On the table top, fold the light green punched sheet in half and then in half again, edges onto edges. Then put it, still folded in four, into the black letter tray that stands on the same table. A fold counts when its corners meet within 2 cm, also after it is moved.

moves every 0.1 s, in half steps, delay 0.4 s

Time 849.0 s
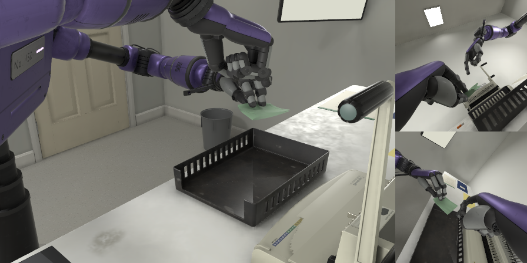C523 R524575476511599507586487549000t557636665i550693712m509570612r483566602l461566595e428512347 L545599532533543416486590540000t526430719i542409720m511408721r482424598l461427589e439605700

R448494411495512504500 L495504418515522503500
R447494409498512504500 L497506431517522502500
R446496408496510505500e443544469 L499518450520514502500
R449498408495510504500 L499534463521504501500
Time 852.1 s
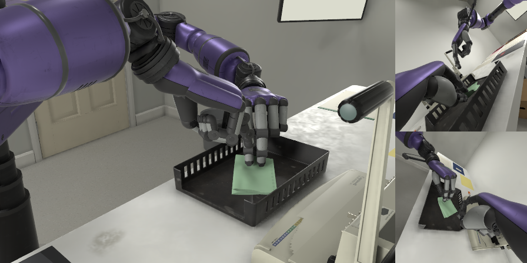C523 R509599447504600502593495536000t557636665i550693712m509570612r483566602l461566595e407532329 L541624494503577436497564576000t526429719i542410720m511409721r482425599l461427589e473563661

R506550505503496500500 Lt503471489
R501548502 Lt502482493i498505497m500507494r500501503l501501503
R498548501e521518507 Lt501502497i500485501m500492497r500500507l502503509
R497546500502500496500 L497498500503500500500t500517499i499484501m500483499r500503508l501503507
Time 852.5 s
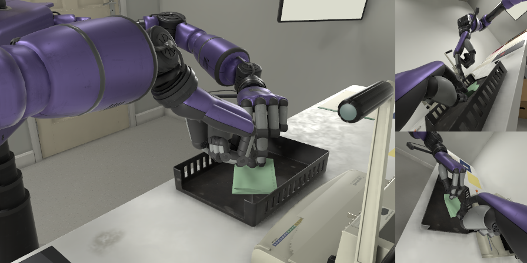C523 R514616454499600499591501541000t557636665i550693712m509570612r483566602l461566595e418531334 L541624494503577436497564576000t526429719i542410720m511409721r482425599l462427589e473563661

R497538500 Lt500521501i499487499m500482500r500504512l501503510
R497522500 L497496500503500500500i500491499r500504507l501502507
R498510501 Lt500505500m500496500r500502505
R497502500500500500500i500499500 L498496501504500499500r500500503l500500502
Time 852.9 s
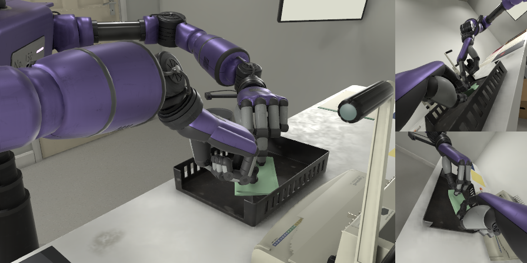C523 R515628454499600500591501542000t557636665i550693712m509570612r483566602l461566595e421534334 L541624494503577436497564577000t527429716i542401720m511404718r483426604l462430595e473563661

L497498502t500499500
L498496507513500500500
L497494515520500500500l501500500
Ri500498501 L498484520524500499500
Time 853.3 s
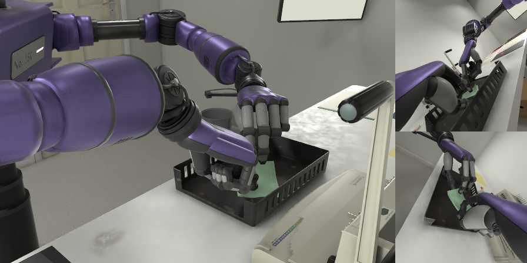C523 R515632454500600501590500543000t557636665i550693712m509570612r483566602l461566595e421537334 L541624494502578437497563578033t526448717i541389719m511389719r483430614l463432603e473560660

L496486528527500499500
L499478531520500500500
Ri500498501 L496472528513502500500
L498466530507500499500
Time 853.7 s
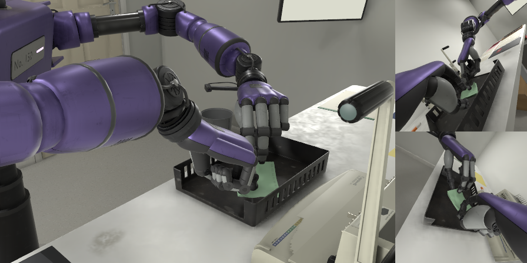C523 R515632454500600501590499543000t557636665i550693712m509570612r483566602l461566595e421537334 L540624497502584446496554584032t526447718i541389719m511389719r483430616l463432604e474551658

L498456530503498500500
Ri500498501 L496442531497494500500
R497496500 L496434534493488498500
R497474500 L494422538492486499500
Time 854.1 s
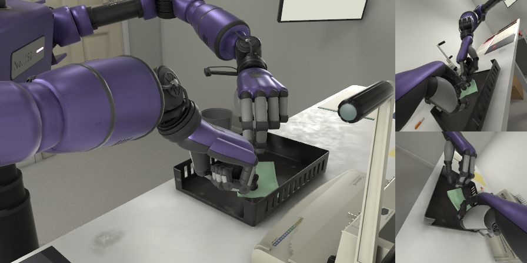C523 R515632454500600501590499543000t557636665i550693712m509570612r483566602l461566595e421537334 L540619504502590456496544590032t526447718i541389719m511389719r483430616l463432604e471534656

R497448500 L494410538490488500500
R499426498i500501500e510470513 L494402538490488500500
R498416497e508464514 L494408535493490501500
R499410488i500501499e503470510 L496444521496496501500
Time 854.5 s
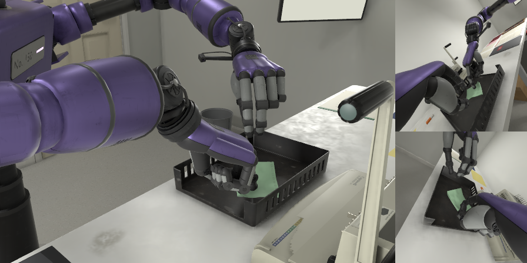C523 R514631454500600501590500543000t557636665i550692713m509570612r483566602l461566595e420537333 L540607511507588453490547588032t526447718i541389719m511389719r483430616l463432604e466526665

R500408477e496474505
R503408468e494476505 L499506496501502502500
R501410466
R498440478
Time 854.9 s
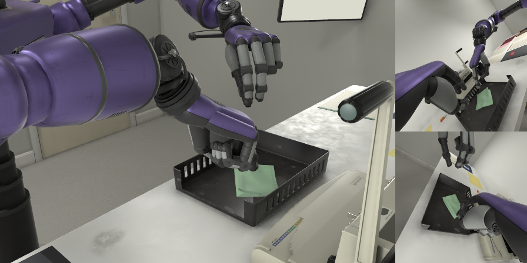C523 R514615454500600501590499543000t557636665i551692713m509570612r483566602l461566595e418533333 L540586519512585448482553583032t526447718i541389719m511389719r483430616l463432604e457517678

R499478493
hold
hold
R497496500
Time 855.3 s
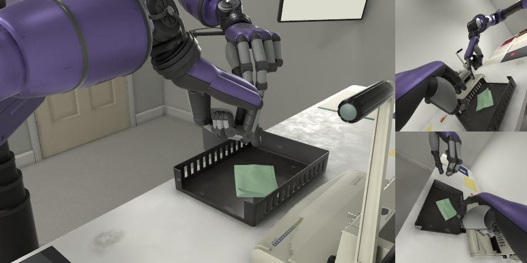C523 R515596447501600502590499543000t557636665i550692712m509570612r483566602l461566595e411529331 L539586518511585448482553583032t526447718i541389719m511389719r483430616l463432604e456516678

hold
L498498501
hold
hold
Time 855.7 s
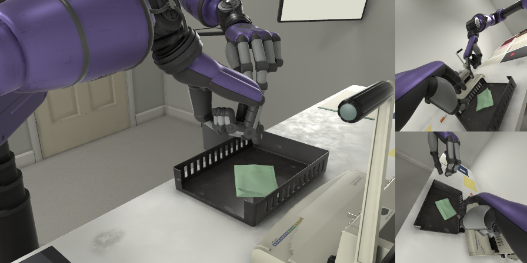C523 R515596447499600501590500543000t557636665i550692712m509570612r483566602l461566595e411529331 L540586518511585448482553583032t526447718i541389719m511389719r483430616l463432604e456517678

hold
hold
hold
hold
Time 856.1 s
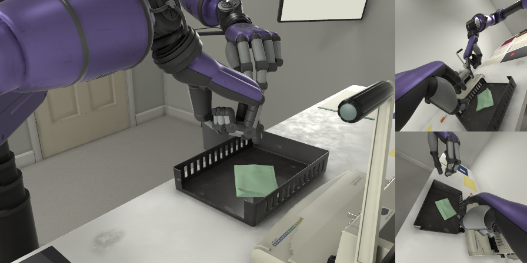C523 R515596447499600501590500543000t557636665i550692712m509570612r483566602l461566595e411528331 L540586519511585448482553583032t526447718i541389719m511389719r483430616l463432604e456516678

hold
hold
hold
hold
